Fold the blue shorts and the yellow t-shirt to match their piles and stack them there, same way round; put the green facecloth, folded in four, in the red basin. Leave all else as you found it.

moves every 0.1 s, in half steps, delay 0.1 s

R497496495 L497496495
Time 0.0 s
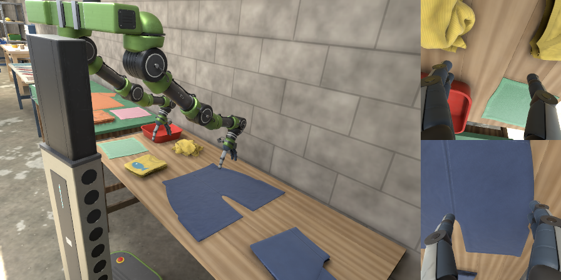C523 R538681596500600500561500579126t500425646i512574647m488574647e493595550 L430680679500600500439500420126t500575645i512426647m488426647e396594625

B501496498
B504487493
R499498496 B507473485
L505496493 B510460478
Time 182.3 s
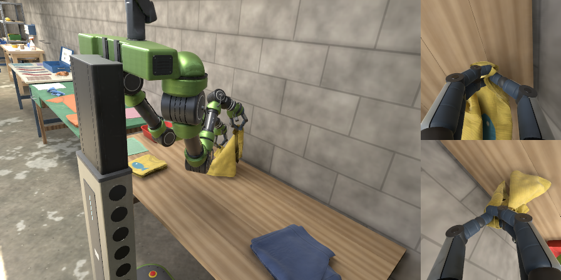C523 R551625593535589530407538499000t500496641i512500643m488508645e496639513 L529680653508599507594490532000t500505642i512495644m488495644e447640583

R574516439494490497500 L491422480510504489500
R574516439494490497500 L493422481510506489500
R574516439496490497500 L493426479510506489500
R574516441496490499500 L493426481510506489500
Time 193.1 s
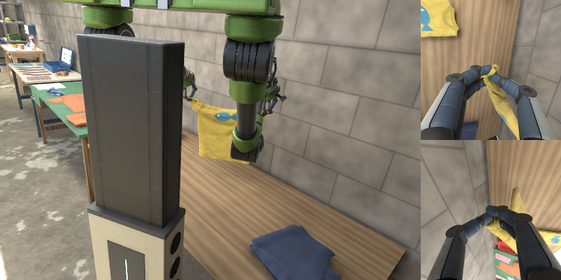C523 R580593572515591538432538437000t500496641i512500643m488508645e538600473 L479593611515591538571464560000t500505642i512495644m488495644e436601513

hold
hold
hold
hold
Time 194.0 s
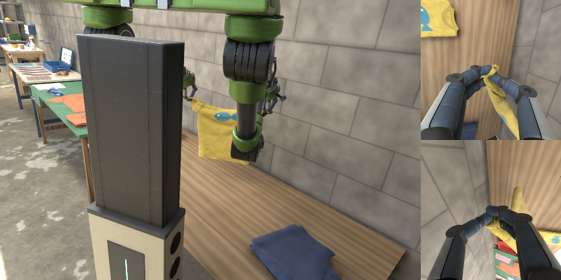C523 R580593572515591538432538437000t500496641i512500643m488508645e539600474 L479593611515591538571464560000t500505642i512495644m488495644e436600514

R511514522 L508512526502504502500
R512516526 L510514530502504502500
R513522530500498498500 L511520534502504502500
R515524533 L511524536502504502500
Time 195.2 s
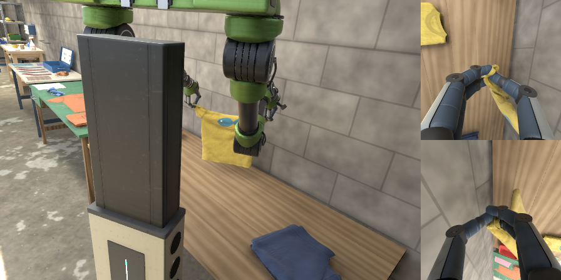C523 R587608588514591538434538435000t500496641i512500643m488508645e541597479 L485608628515591538575465556000t500505642i512495644m488495644e438596520

R508580515 L506580515
R504582511 L504582511
R500578500 L500580500
R494574487498500500500 L494574487500500500500
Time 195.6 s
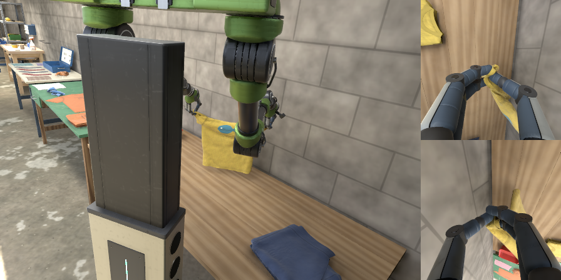C523 R588621591515591538434538435000t500496641i512500643m488508645e541597478 L486621631515591538576465555000t500505642i512495644m488495644e438597520

R487568470 L488570470498500502500
R481566455496500501500 L481566455
R478564444496500501500 L478564444496500501500
R477562440496500501500 L477562440496500501500
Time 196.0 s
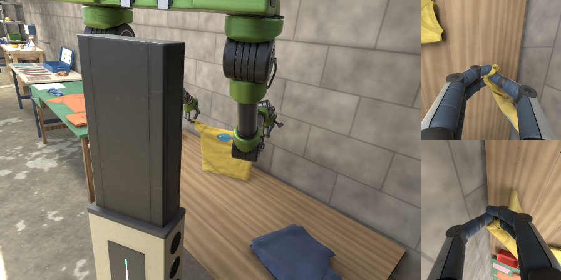C523 R587631588514592537434537435000t500496641i512500643m488508645e539600474 L485630628514592537576466555000t500505642i512495644m488495644e437599516

R477560440496500501500 L477558440496500501500
R477558442496500501500 L477560442495500503500
R476558444495500503500 L477558442495500503500
R476558444 L477558442496500501500
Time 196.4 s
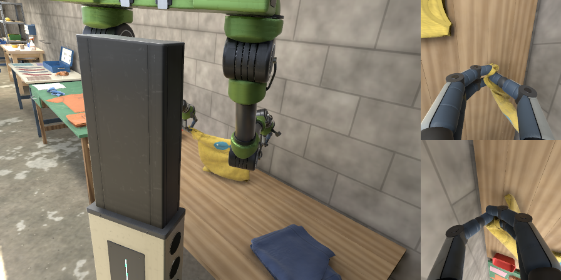C523 R583641578514593534434534434000t500496641i512500643m488508645e537604466 L481641618513593535576468556000t500505642i512495644m488495644e434604507

R477556442496500501500 L477556442496500501500
R477554440496500501500 L477554442496500501500
R475554437496500501500 L475554439496500501500
R477552440496500501500 L477552442496500501500
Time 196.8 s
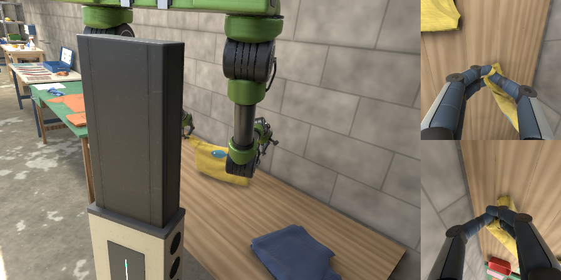C523 R579650569513594532433532433000t500496641i512500643m488508645e534607458 L477650609513594533576470557000t500505642i512495644m488495644e431607499

R482538457 L483538455
R490522474
hold
hold
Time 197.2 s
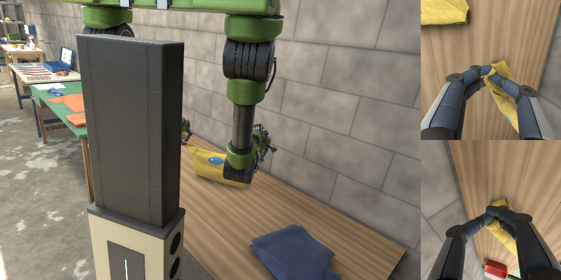C523 R577656563512594531433531432000t500496641i512500643m488508645e532609451 L475656603512594531577471557000t500505642i512495644m488495644e429609493

hold
hold
R491514478 L491514478498500502500
R484530459498500502500 L482530461
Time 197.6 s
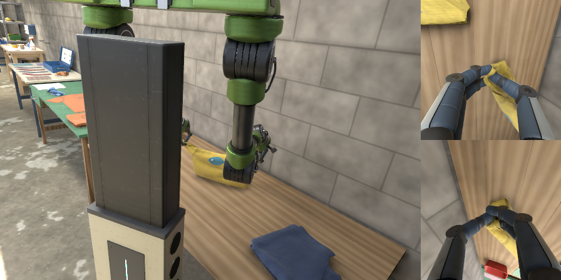C523 R577656563512594531433531432000t500496641i512500643m488508645e531609451 L475656603512594531577471557000t500505642i512495644m488495644e429609492

R478544444 L476546444496500501500
R477548440496500501500 L473550439
R475550437496500501500 L473552437496500501500
R475552437496500501500 L475550437
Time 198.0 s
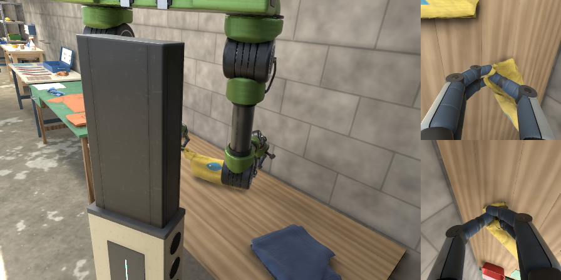C523 R574663555512595529433529432000t500496641i512500643m488508645e529610445 L472663595512595529577473558000t500505642i512495644m488495644e427610487

R475552437496500501500 L475550437496500501500
R475552437496500501500 L475552437496500501500
R475552437496500501500 L476552435496500501500
R473550437495500503500 L476550435496500501500
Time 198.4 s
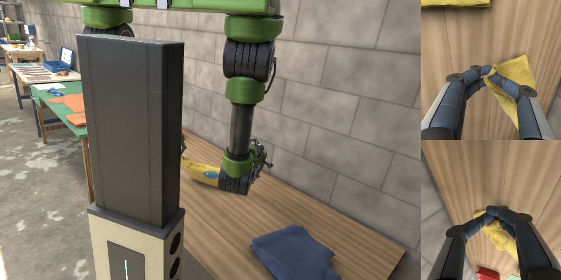C523 R570671546511596527433527431000t500496641i512500643m488508645e527611437 L468671586511596527577475558000t500505642i512495644m488495644e424611479

R473550437 L474550435495500503500
R474550435495500503500 L474550435495500503500
R474550435496500501500 L474550435496500501500
R474548435496500501500 L474550435496500501500
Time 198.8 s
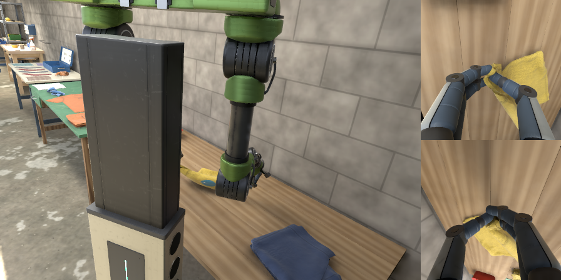C523 R566679536509596525432525431000t500496641i512500643m488508645e525611430 L464679576510596525577477559000t500505642i512495644m488495644e422611471

R474548435496500501500 L474548435496500501500
R474548435496500501500 L476548435496498501500
R476548435496500501500 L476548435495500503500
R475548437495500503500 L475548437493500503500
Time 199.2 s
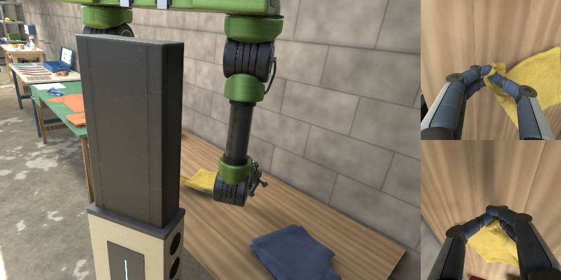C523 R562686526509597523432523430000t500496641i512500643m488508645e523611423 L460686567509597523577479560000t500505642i512495644m488495644e420611464

R477546442495500503500 L475546441
R476544444 L476544444496500501500
R480542448496500501500 L480540448496500501500
R481540451496500501500 L481538453496500501500
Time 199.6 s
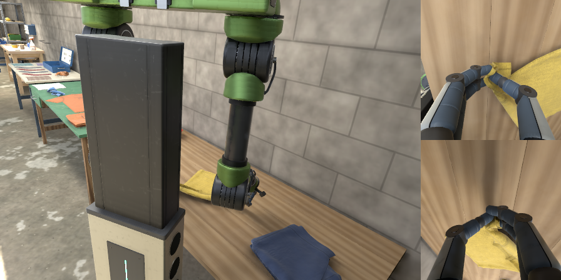C523 R559694518508598521432520430000t500496641i512500643m488508645e521610417 L457694558508598520578481560000t500505642i512495644m488495644e419611459

R482536457496500501500 L482534457496500501500
R484532461496500501500 L484532461496500501500
R485528465496500501500 L487530464
R487526470 L489526468498500502500
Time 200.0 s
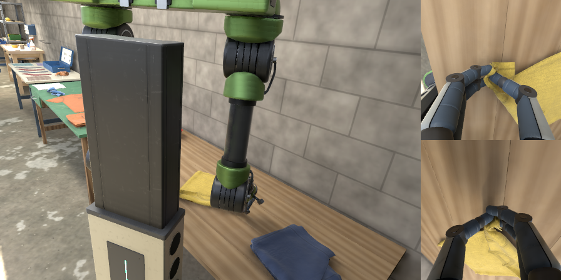C523 R556699511507598518432518429000t500496641i512500643m488508645e520610414 L454699551507598518578483561000t500505642i512495644m488495644e418610455

R490522474498500502500 L490522472498500502500
R492520476 L490518476
R493516481498500502500 L491516480
R494512485 L492512485498500500500
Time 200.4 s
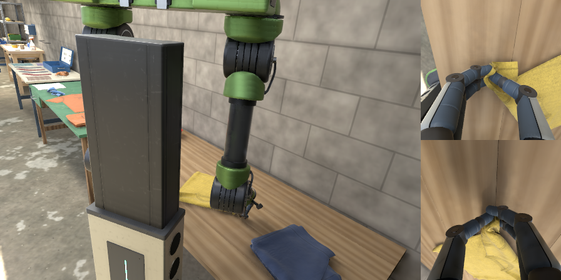C523 R555703507506598517431517429000t500496641i512500643m488508645e520609412 L453703547507598517578484561000t500505642i512495644m488495644e418610453

R496508489
hold
hold
L500500498
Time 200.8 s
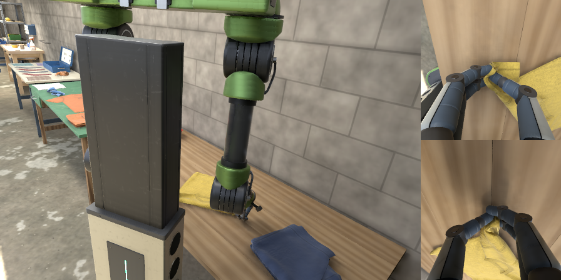C523 R554704505506598516431516429000t500496641i512500643m488508645e520609411 L452704546507598516578485561000t500505642i512495644m488495644e418609453

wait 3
R500498498498500500500 L498500500498500502500t500481489i500515493
R500500498496500501500t500512493i500494496m500487494 L498502500495500503500t500487493i500509496m500509496
R502500498494500501500t500496500i500508501m500501499 L496502499493500503500t500503500i500496500m500496500
R502500498491500503500t500484504i500519504m500511502 L496502499493498505500t500515504i500486503m500486503
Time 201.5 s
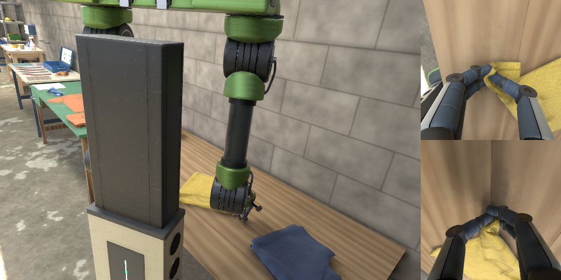C523 R554704505506599515431515429000t500496641i512501643m488508645e520609411 L452704546506599515578486561000t500505642i512495644m488495644e418610453

R502500498491500503500t500481505i500519504m500514502 L496502499493500505500t500518504i500484503m500484503
R502500498491500503500t500483504m500513502 L498502500493500503500t500516503i500487502m500486502
R502500498t500493501m500506500 Lt500507501i500494501m500494501
Rm500502500 L498500500496500501500t500501500
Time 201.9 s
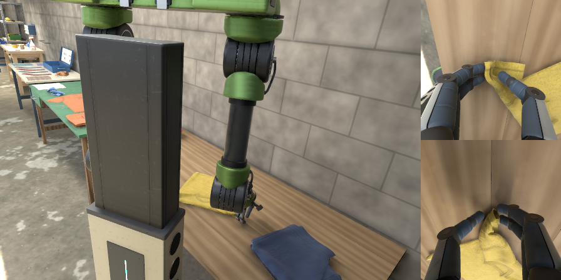C523 R554705505504599511431511428025t500478646i512519647m488521647e520610413 L452705546504599511578490562026t500522645i512480646m488479646e418610454

Ri500501500
hold
L500500498500500500500
hold
hold
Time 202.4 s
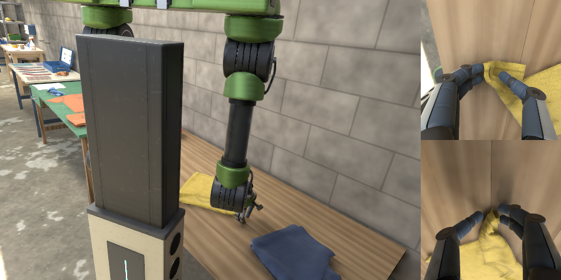C523 R555705505504599510431510428026t500478645i512521647m488521647e520610414 L451705546503599510578491562026t500522645i512479647m488479647e419610455

R500496498t500501500i500499500m500499500 L498496498i500501500m500501500
R501494496t500504499i500496499m500497499 L498494498500502500500t500496499i500503499m500504499
R503490496t500501500i500499500m500499500 L496490497500504500500t500499500i500501500m500501500
R503488494498500500500 L496486497500506500500t500497499i500503499m500503499
R503484494 L495482495500508502500t500501500i500500501m500499500
